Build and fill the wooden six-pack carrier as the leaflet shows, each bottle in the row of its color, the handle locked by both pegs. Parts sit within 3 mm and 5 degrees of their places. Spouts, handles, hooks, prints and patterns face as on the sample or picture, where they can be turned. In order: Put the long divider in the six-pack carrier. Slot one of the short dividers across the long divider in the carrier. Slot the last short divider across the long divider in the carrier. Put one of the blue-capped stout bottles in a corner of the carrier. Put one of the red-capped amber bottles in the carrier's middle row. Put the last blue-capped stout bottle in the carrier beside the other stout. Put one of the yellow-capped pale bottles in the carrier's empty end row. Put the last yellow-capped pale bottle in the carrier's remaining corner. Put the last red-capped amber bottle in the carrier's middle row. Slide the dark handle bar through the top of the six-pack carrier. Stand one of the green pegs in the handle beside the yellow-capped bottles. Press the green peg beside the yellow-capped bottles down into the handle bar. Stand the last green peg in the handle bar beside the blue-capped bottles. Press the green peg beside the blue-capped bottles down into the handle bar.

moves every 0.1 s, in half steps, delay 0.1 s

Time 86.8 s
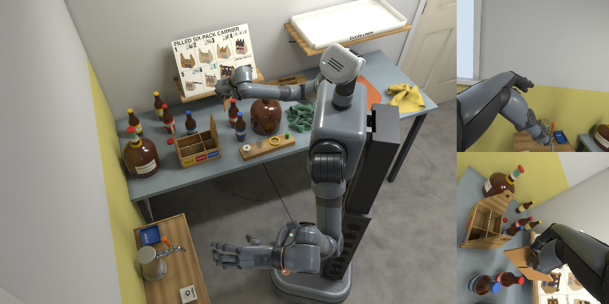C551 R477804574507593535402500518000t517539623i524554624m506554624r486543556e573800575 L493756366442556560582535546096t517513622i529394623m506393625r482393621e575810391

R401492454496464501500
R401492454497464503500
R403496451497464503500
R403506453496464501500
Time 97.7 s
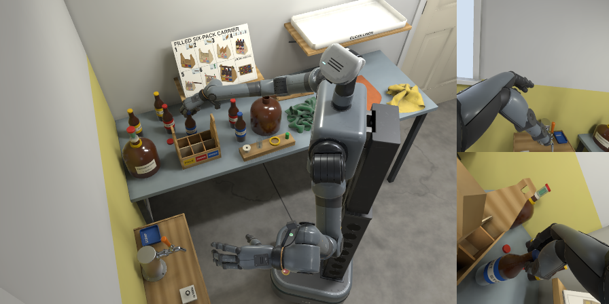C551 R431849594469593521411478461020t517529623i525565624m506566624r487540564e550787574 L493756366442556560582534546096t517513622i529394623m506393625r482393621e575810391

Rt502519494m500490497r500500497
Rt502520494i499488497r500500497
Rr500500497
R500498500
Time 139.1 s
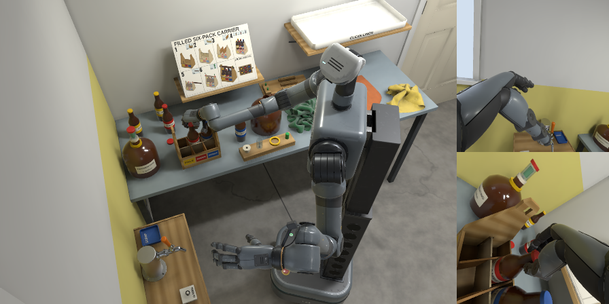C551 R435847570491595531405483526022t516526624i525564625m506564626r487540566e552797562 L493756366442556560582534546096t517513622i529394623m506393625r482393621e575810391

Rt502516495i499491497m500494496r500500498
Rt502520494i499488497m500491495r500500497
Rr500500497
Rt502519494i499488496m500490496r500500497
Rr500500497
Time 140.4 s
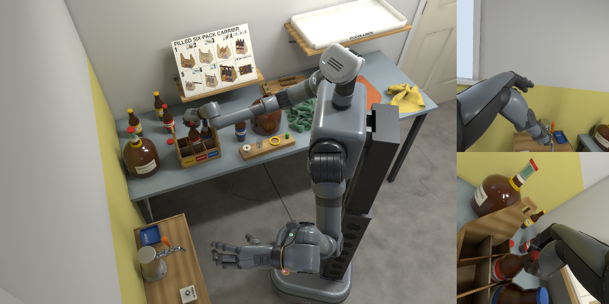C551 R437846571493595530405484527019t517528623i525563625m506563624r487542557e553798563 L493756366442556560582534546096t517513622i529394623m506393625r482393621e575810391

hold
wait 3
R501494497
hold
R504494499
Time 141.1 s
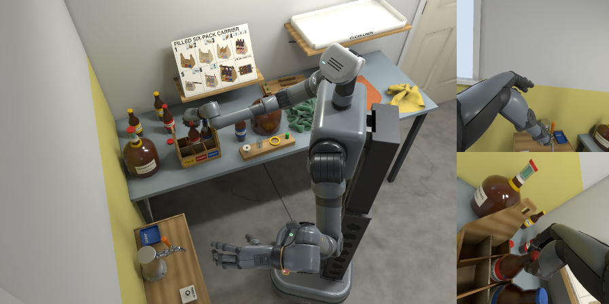C551 R437845571492595530405484526019t516528623i525562625m506563624r486543556e553798563 L493756366442556560582534546096t517513622i529394623m506393625r482393621e575810391

hold
hold
hold
R501494497501500497500
hold
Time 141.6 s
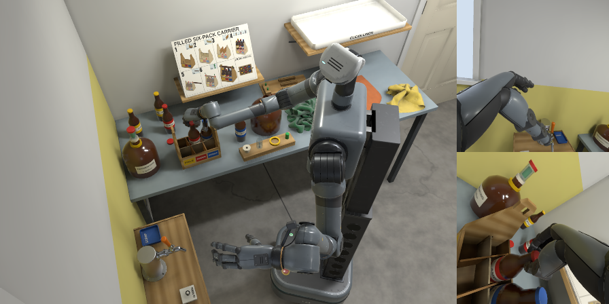C551 R437845571492595530405484526019t516528623i525562625m506563624r486543556e553798563 L493756366442556560582534546096t517513622i529394623m506393625r482393621e575810391

R501494496501500497500
hold
hold
hold
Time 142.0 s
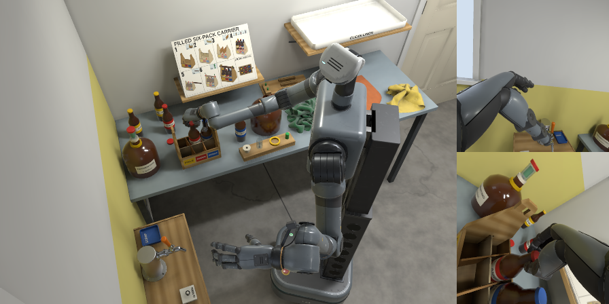C551 R437845570494595531405486526019t516528623i525562625m506563624r486543556e552797563 L493756366442556560582534546096t517513622i529394623m506393625r482393621e575810391

hold
R500494500
R499494498499500498500
R499494498
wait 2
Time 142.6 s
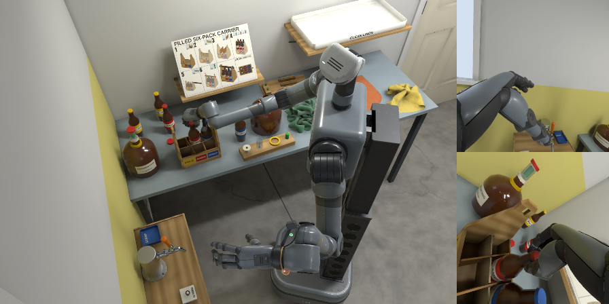C551 R437844570495595531404487526019t516528623i525562625m506563624r486543556e551797562 L493756366442556560582534546096t517513622i529394623m506393625r482393621e575810391

hold
hold
R502496499498500501500
R501498502496500501500
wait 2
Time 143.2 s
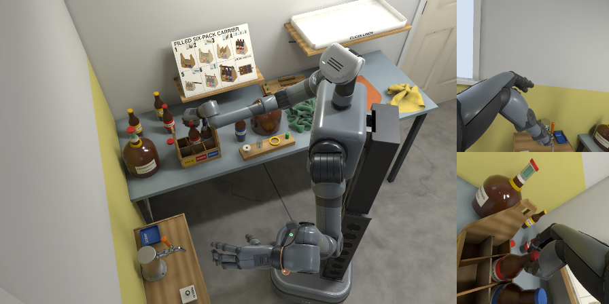C551 R436845570495596529405487527019t516528623i525562625m506563624r486543556e552797563 L493756366442556560582534546096t517513622i529394623m506393625r482393621e575810391

hold
hold
hold
R501498497
R502504499
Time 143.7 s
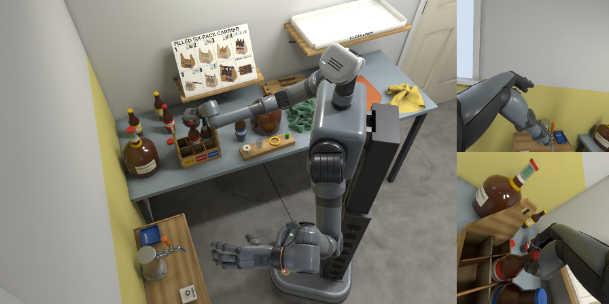C551 R436845570495596529405487527019t516528623i525562625m506563624r486543556e552797563 L493756366442556560582534546096t517513622i529394623m506393625r482393621e575810391

R502506499
R504506499498500501500
hold
R501496497500500500500
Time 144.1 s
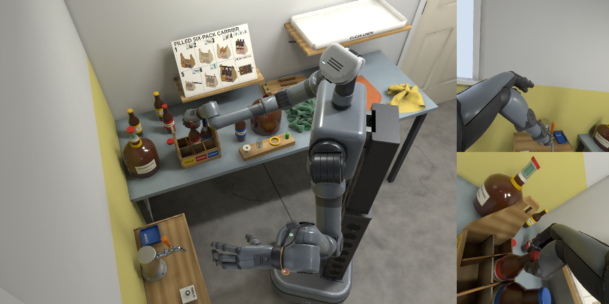C551 R437847570494596528405487527019t516528623i525562625m506563624r486543556e552797562 L493756366442556560582534546096t517513622i529394623m506393625r482393621e575810391

hold
hold
R500500500t503522493i499489496m500491496
Rt501508498i500496499m500497499
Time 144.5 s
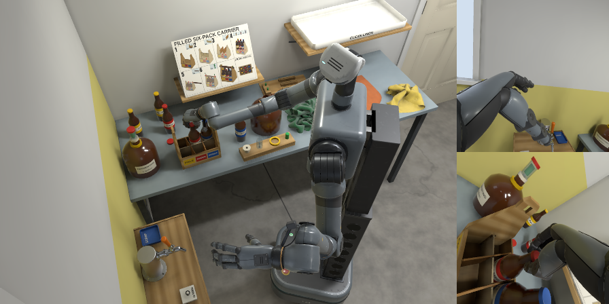C551 R437847570495596528405487527019t516528623i525562625m506563624r486543556e552797562 L493756366442556560582534546096t517513622i529394623m506393625r482393621e575810391

Rt500499500i500501500m500501500
Rt500499500i500501500m500501500
Rt500499500i500502500m500502500
Rt500498500i500502500m500502500
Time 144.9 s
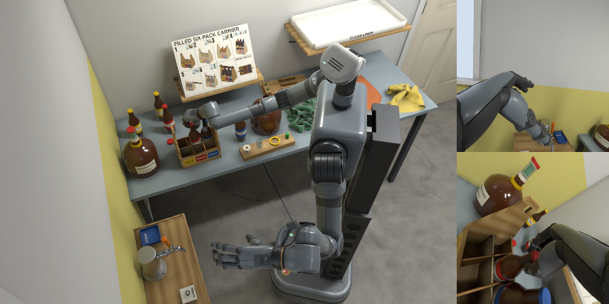C551 R437847570495596528405487527023t516525624i525565625m506565625r486543556e552797562 L493756366442556560582534546096t517513622i529394623m506393625r482393621e575810391

Rt500495500i501506500m500505500r500499502
Rt500491500i501511500m500511499r500499505
Rt501493500m500509500r500499505
Rt501497500r500499506
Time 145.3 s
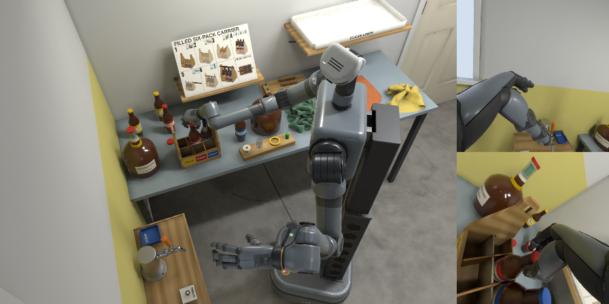C551 R437847570495596528405487527038t516519624i526573625m506574624r487541560e552797562 L493756366442556560582534546096t517513622i529394623m506393625r482393621e575810391

Rm500501500r500499505
Rr500499504
hold
hold
Rr500500501
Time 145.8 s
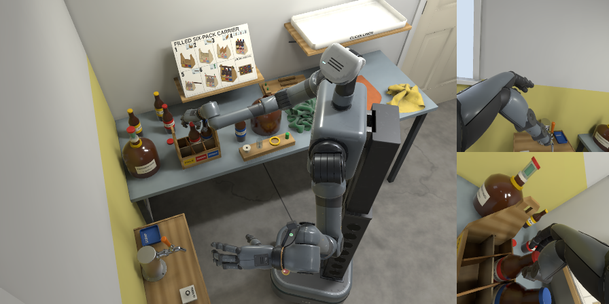C551 R437847570495596528405487527042t517518624i526576625m506576624r487540567e552797562 L493756366442556560582534546096t517513622i529394623m506393625r482393621e575810391

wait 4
R500488500t500506500i499494500m500495500
R500472500t500511500i499488500m500489500
R501448497499496498500t500504500i500498500m500498500
R501432491501490497500t501513497i500494498m500494498r500500498
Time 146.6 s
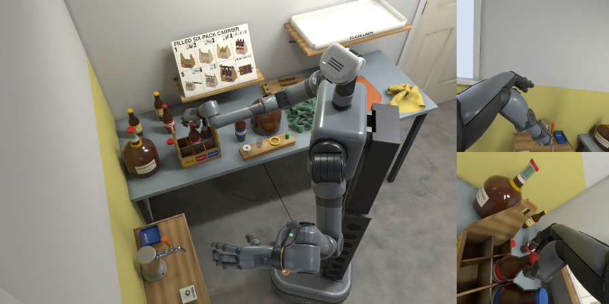C551 R437844570495596528405487527031t517523624i526570625m506571625r487540567e552797563 L493756366442556560582534546096t517513622i529394623m506393625r482393621e575810391

R499446479502480495500t500502500i500496500m500496500r500501500
R499476466506470492500t500502500m500496500r500500501
R500504462506466492500i500501501m500501501r500500501
R500522462506464492500t501512497i500495498m500495498r500500498
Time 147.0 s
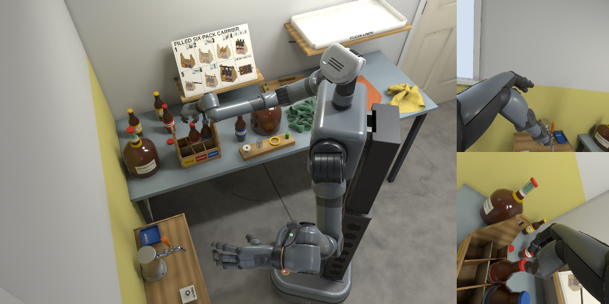C551 R437834566494595530401490513020t517529623i525565625m506566624r487541567e552795566 L493756366442556560582535546096t517513622i529394623m506393625r482393621e575810391

R500534462506464494500t500500501i500499500m500499501r500500499
R500544462506464494500t500502500i500497500m500498500
R501558461508466493500t499494502i500502501m500501501r500500501e498498501
R500570464509466495500
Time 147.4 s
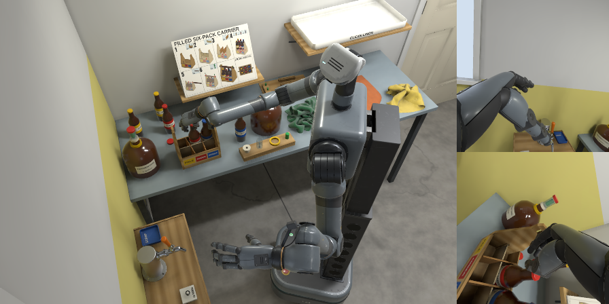C551 R437841558491594532401495485015t517532623i525563625m506564624r487540566e552795566 L493756366442556560582534546096t517513622i529394623m506393625r482393621e575810391

R501578472505472496500
R500578481503482497500t500499500
R501560489502490499500
R500538494
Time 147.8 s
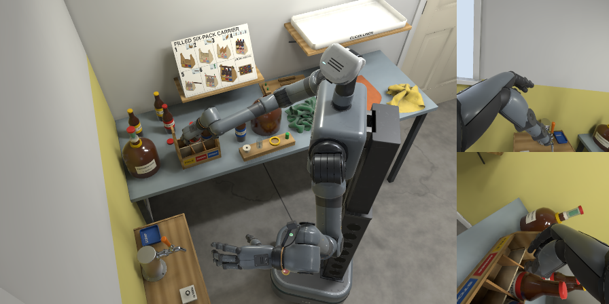C551 R437858551487593535406500465019t517529624i525564625m506564624r487540566e550796563 L493756366442556560582534546096t517513622i529394623m506393625r482393621e575810391

R501518497
R502506499
hold
R501500502
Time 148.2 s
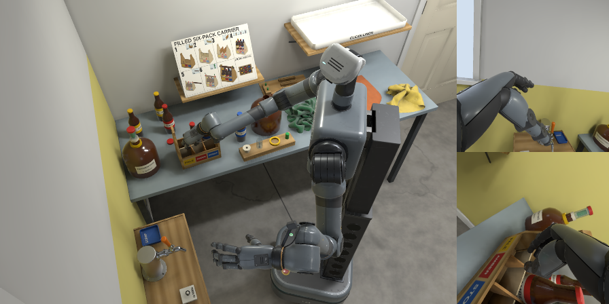C551 R437862551486593535407500464019t517529624i525564625m506564624r487540566e550797561 L493756366442556560582534546096t517513622i529394623m506393625r482393621e575810391

hold
hold
R500508500
R500518500
R500524500
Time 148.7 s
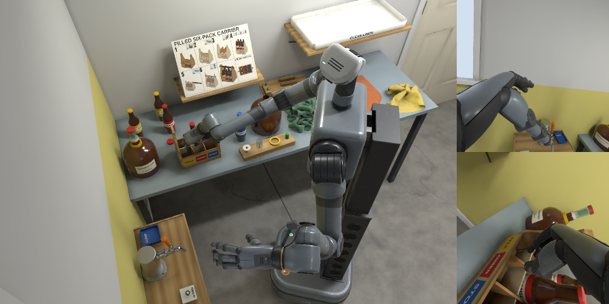C551 R437863551487593535407500464019t517529624i525564625m506564624r487540566e550797561 L493756366442556560582534546096t517513622i529394623m506393625r482393621e575810391

R500522500
hold
R500504500
hold
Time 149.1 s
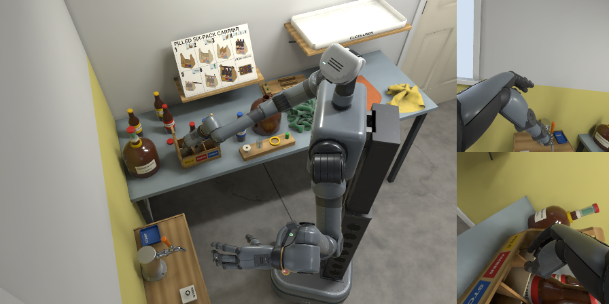C551 R437867551486593535407500464019t517529624i525564625m506564624r487540566e549797559 L493756366442556560582534546096t517513622i529394623m506393625r482393621e575810391

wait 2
R500508500
R500518500
R500524500
R499524498
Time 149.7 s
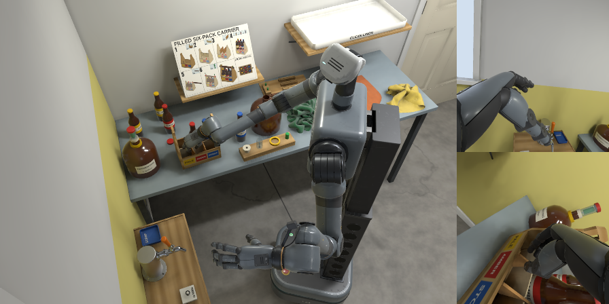C551 R436869551487593535407500464019t517529624i525564625m506564624r487540566e549798557 L493756366442556560582534546096t517513622i529394623m506393625r482393621e575810391

R502524499
R500520500
R500512500
hold
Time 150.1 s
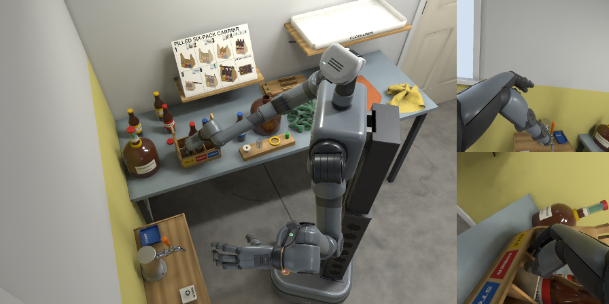C551 R436874551486593535407500464019t517529624i525564625m506564624r487540566e548798555 L493756366442556560582534546096t517513622i529394623m506393625r482393621e575810391

hold
R500500500t500503500i500497500m500497500
R497500499t500506498i500497499m500498499
R493500498t500503500i500498500m500498500
R492498496t500505499i500497499m500498499
